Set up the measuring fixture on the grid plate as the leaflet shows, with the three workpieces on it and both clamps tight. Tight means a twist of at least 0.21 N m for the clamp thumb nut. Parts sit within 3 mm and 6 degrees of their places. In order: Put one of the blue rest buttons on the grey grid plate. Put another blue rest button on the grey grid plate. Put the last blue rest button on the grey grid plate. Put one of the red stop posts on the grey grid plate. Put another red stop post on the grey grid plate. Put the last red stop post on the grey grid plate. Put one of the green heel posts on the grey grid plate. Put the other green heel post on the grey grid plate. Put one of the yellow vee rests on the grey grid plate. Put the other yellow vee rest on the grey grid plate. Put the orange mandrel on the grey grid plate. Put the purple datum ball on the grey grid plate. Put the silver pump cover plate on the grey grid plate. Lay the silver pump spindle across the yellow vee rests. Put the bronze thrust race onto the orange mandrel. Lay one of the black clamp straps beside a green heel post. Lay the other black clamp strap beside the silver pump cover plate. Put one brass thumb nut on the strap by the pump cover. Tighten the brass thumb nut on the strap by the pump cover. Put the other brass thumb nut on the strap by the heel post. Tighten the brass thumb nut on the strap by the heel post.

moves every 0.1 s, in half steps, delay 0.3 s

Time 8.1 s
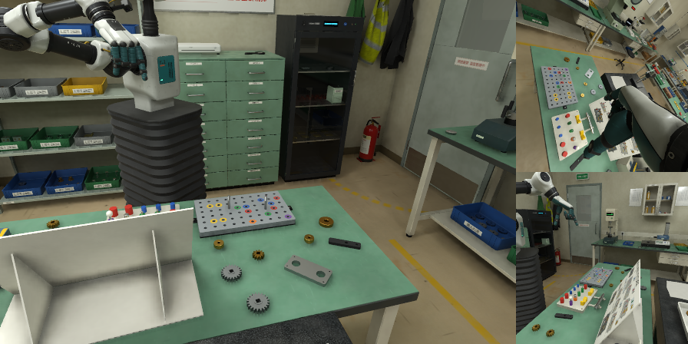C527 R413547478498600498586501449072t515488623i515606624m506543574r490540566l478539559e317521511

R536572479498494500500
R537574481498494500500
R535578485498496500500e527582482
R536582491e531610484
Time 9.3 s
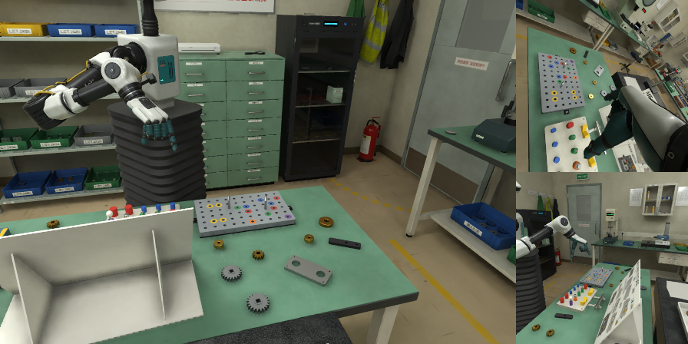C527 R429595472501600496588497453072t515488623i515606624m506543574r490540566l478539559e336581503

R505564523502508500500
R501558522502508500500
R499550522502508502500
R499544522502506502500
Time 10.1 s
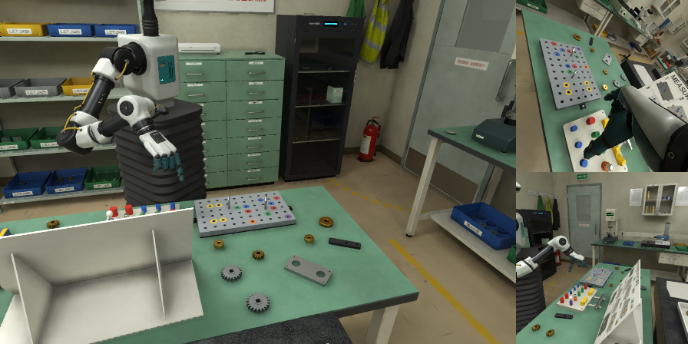C527 R430620480501600499583499445072t515488623i515606624m506543574r490540566l478539559e343607520

R499504506
hold
hold
hold
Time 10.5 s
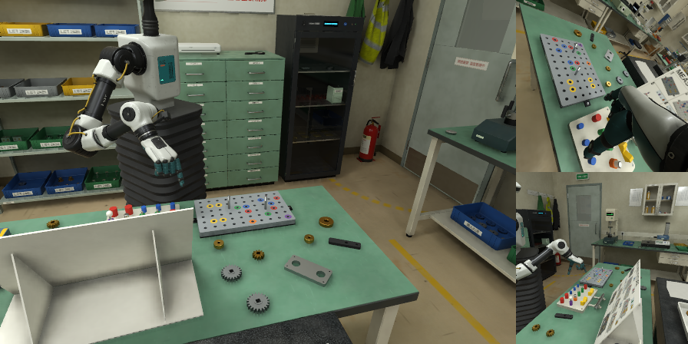C527 R429624482500600500582499443072t515488623i515606624m506543574r490540566l478539559e343611524

hold
R504496503
R503496505
R503496505
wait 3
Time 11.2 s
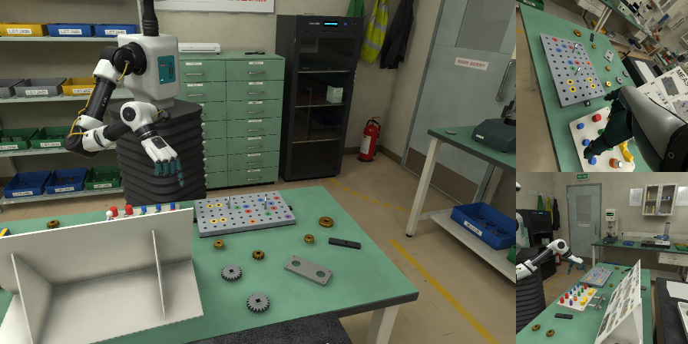C527 R430624482500600500582500443072t515488623i515606624m506543574r490540566l478539559e344611524

R502522500t500509502i500491502
R502548500t500512502i500489502
R500566502502500502500t500513501i500486501
R500568502t500510500i500489500
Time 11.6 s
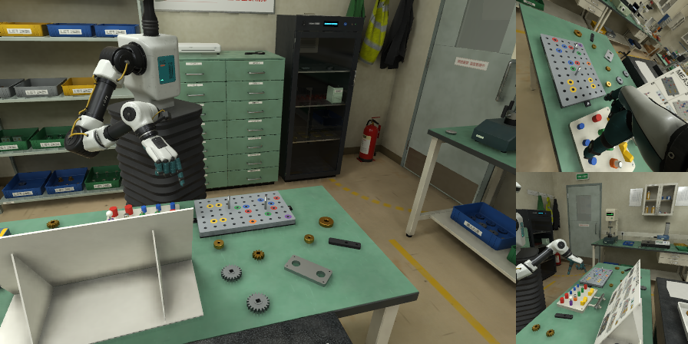C527 R430627482500600500582500443063t515493624i515599625m506543574r490540566l478539559e344612525

R502558502t500509499i500490499
R502544502t500509500i500490500
R502520502t500510500i500488500
R500506502t500511500i500490500
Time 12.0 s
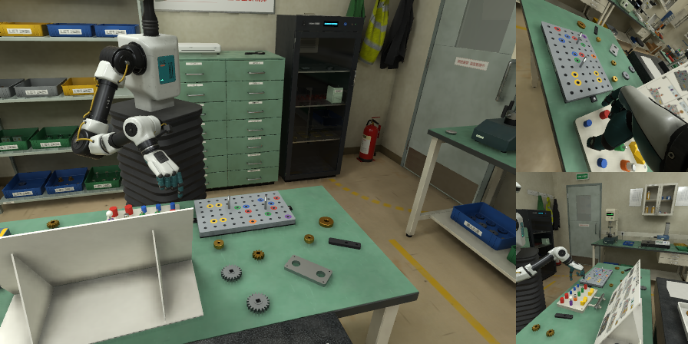C527 R430640482499600501582501443042t515507625i515584625m506543574r490540566l478539559e346618534

Rt500509500i500495500
Rt500501499i500495499
Rt501513497i502482496m500500498r500501498l501501498
Rt500504499i500495499m500501500r500501500l501500500
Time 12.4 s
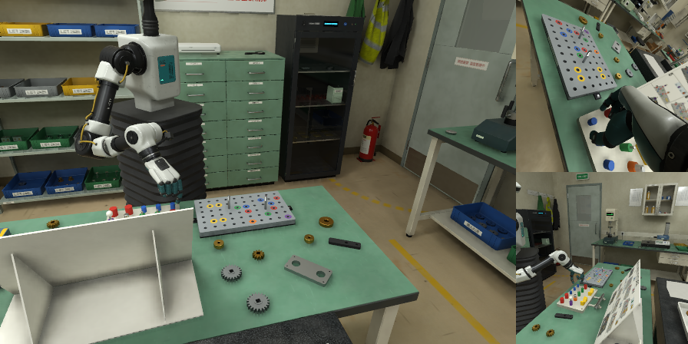C527 R430642482499600501582501443026t515518625i515574625m506543574r490540566l478539559e346619535

R502508502t500509499i500494499m500500497r500500497l500501498
R502528502t499500501i498503502m500500501r500500501l500500501
R502536502t499501501m500500502
R500526502498500500500t500501501i500500501
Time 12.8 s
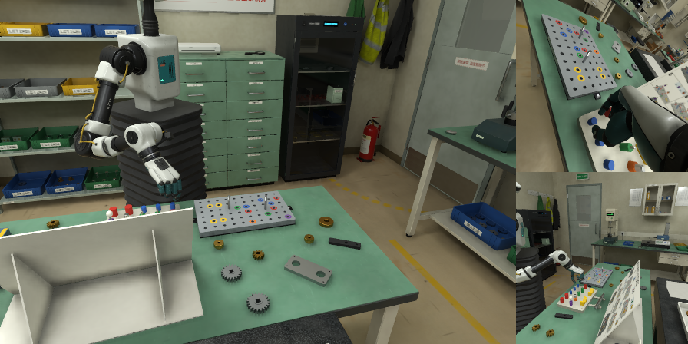C527 R430642482500600500582501443014t516526623i516564624m506544573r490541565l479539558e346619536

R500512502t500503500i500496500
Rt500504500
Rt500504500i500496500
Rt500503500i501496500
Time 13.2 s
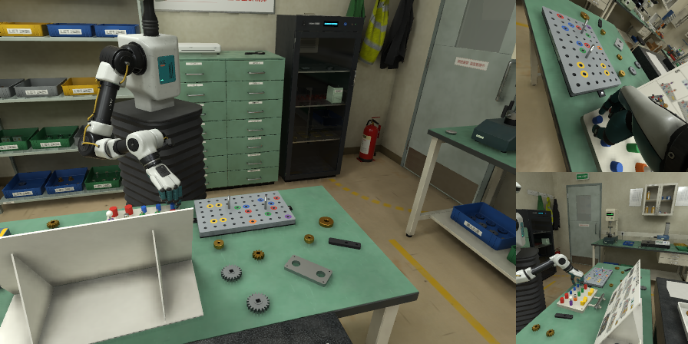C527 R430648482500600500582500443011t515528624i515564625m506544574r490541566l479539559e346621539

Rt500503500i501496500
Rt500504500i500499500
Rt500505499i500495499m500500499r500500499
R502494502t501511497i501489496m500500497r500500497l500500498
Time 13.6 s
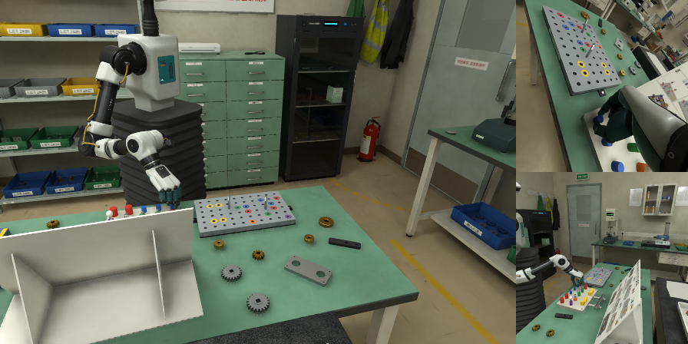C527 R430648482500600500582500443006t515531624i516560626m506544574r490541566l479539559e346621539

R502480500t502515494i503483493
R506464501t502515495m500500497r500500497l501500497
R528456504t502517494i503484494m500500497r500500497
R553458510m500500497l501501498
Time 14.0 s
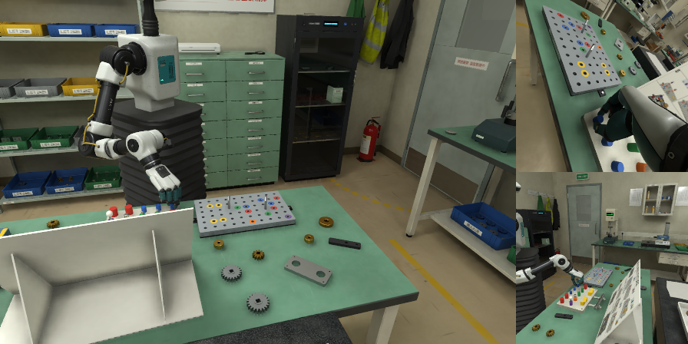C527 R430646482500600500582500443003t515533624i516558625m506544572r490540563l479539557e346620539

R581464512m500500497r500500497l500500498
R599470513
R609476514t502516495m500500497r499500497l500500498
R611480517
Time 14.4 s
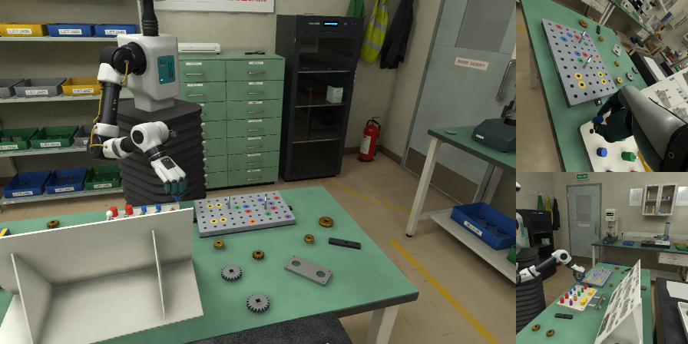C527 R439639483500600500582500443003t515533624i517558625m506544568r491540561l479540555e362624540

R609484516m500500497r500501498l500501498
R607486516
R605488516m500501498r500501499l500501499
R607488516
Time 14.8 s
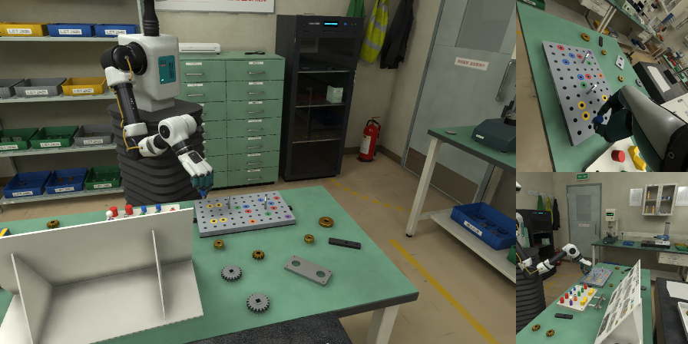C527 R464636486499600500582501443003t515533624i517558625m506544565r490541557l479540552e392623548

R607492516t503516495m500501499r499501499l500501499
R609496516
R609502516
R605508514
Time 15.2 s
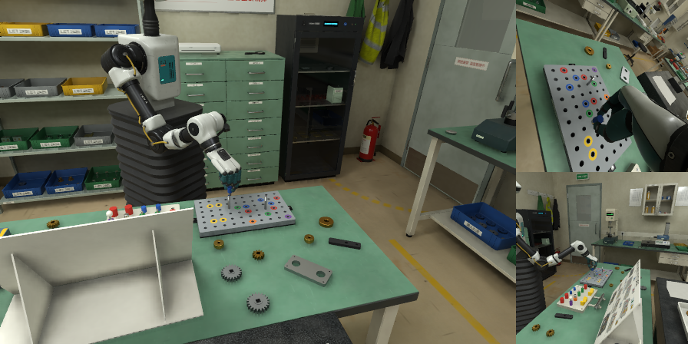C527 R486635488499600500582501443004t515533624i517558625m506545563r490542556l478541551e411615552

R595516512
R583524512
R557530511
R533532507
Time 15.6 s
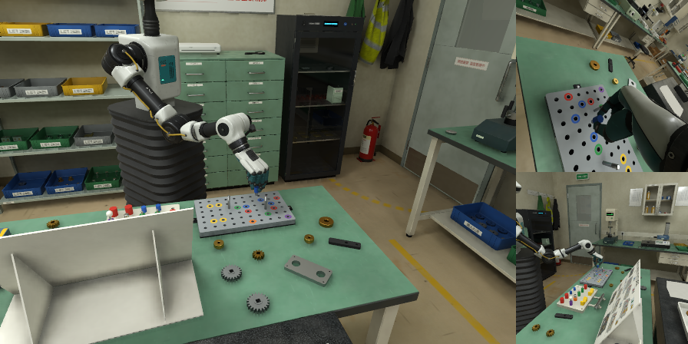C527 R505637490499600500582501443004t515533624i517558625m506546563r490542556l478542551e425604552

R512522502
hold
hold
hold
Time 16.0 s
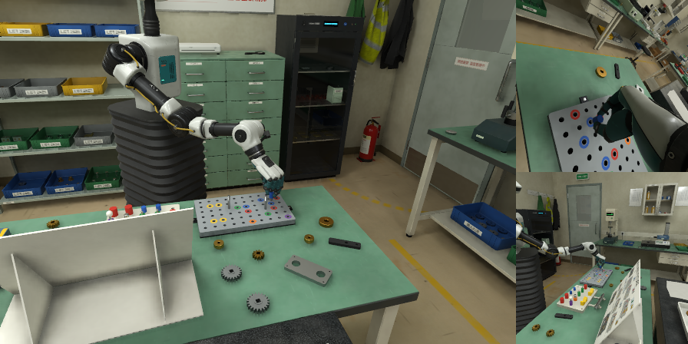C527 R514643492499600500582501443004t515533624i517558625m506546563r490542556l478542551e429598551

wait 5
R497498504
R497502504
R497504504
R500506502
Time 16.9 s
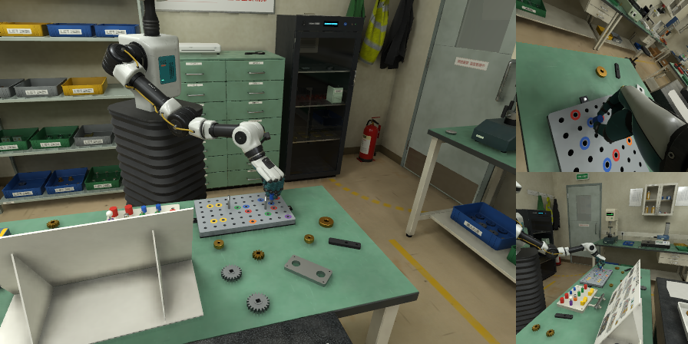C527 R514643491500600500582500443004t515533624i517558625m506546563r490542556l478542551e429599551

R500506502
R500506502
R499506504
R499506504
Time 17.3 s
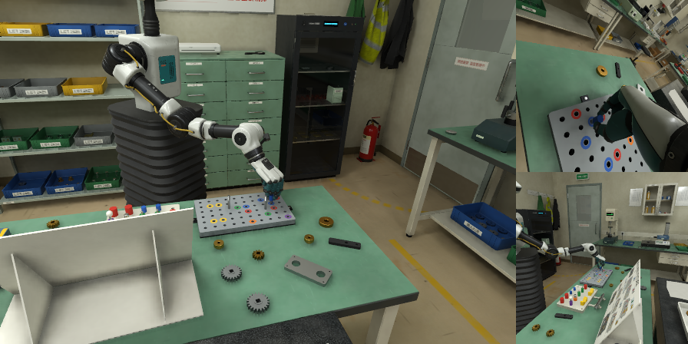C527 R513645491500600500582500443004t515533624i517558625m506546563r490542556l478542551e429599551

R499506504
R500506502
R498504502
Rt504517494r500501499
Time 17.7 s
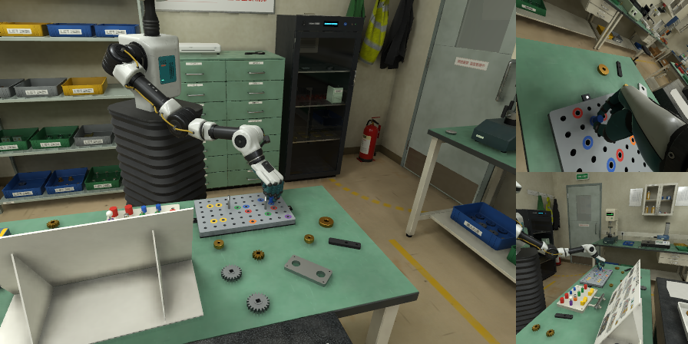C527 R513647491500600500582500443004t515533624i517558625m506546563r490542556l478542551e428599551

hold
hold
Rt501508498i501492498
R500494502t499500500i500499500
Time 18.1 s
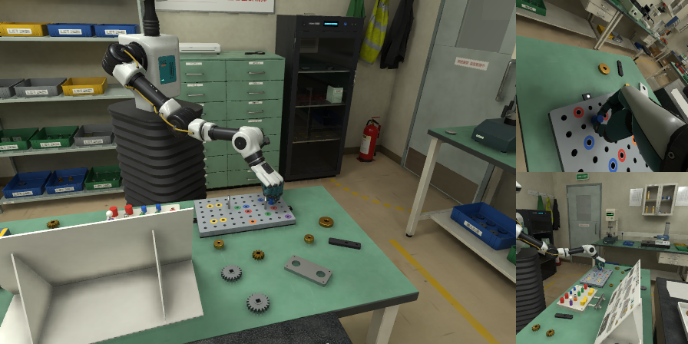C527 R513648491500600500582500443004t516533624i517558625m506546563r490543556l478542551e428599551

R500492502t499498500i500502500
R498486502t500496500i500504500
R491462503500504500500t500490500i500511500m500500502r500498502l500499501
R480438501500508500500t500490500i499512500m500497504r500499504l501497503
